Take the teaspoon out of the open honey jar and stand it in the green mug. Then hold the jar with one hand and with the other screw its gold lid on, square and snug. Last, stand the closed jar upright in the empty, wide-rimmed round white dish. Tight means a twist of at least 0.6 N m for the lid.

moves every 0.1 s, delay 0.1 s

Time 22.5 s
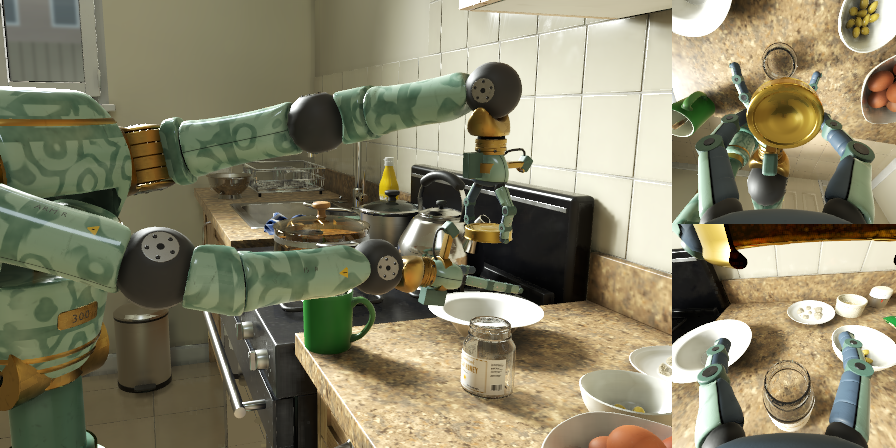C511 R552553445591519537538501407083t500450596i500549597e453539408 L550536442500600501546501411051t500532597i500470597e493498472

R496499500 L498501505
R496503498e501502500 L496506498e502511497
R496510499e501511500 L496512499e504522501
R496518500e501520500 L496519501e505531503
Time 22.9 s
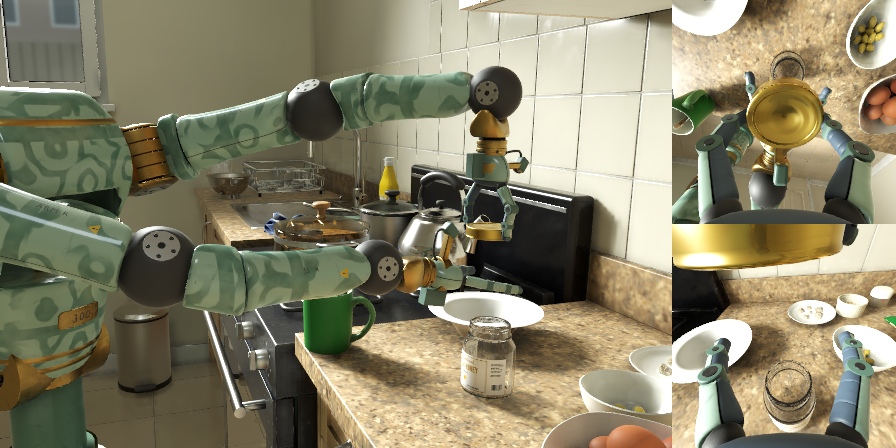C511 R552554444591519537538501407083t500450596i500549597e453541407 L550538445500600500550500414051t500532597i500470597e493502473

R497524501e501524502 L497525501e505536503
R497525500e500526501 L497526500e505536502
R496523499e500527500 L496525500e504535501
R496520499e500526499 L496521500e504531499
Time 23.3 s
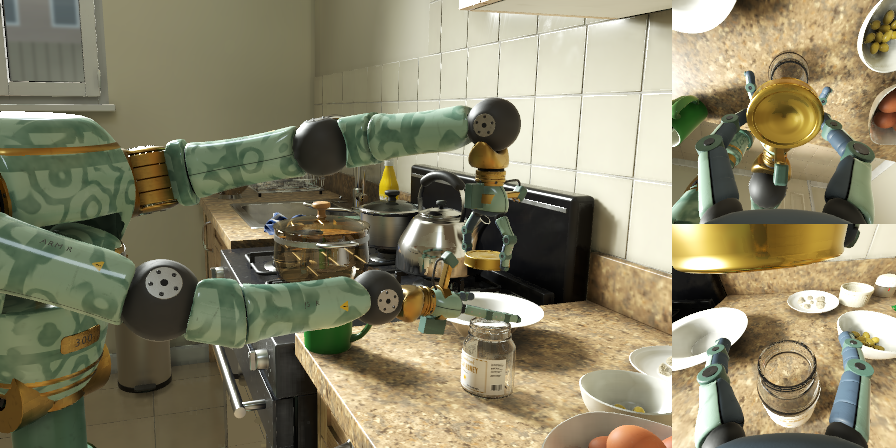C511 R553565445591519537538501407083t500450596i500549597e453553408 L550549445499600500550500414051t500532597i500470597e495517476

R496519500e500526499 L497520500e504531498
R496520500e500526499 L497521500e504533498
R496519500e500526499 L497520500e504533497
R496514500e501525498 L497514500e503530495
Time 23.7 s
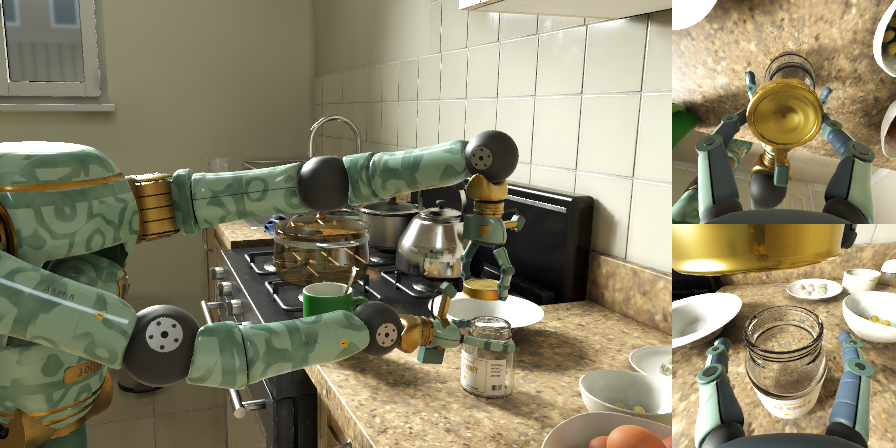C511 R552575445591519537538501407083t500450596i500549597e453565407 L550558445500600500550500414051t500532597i500470597e497530477

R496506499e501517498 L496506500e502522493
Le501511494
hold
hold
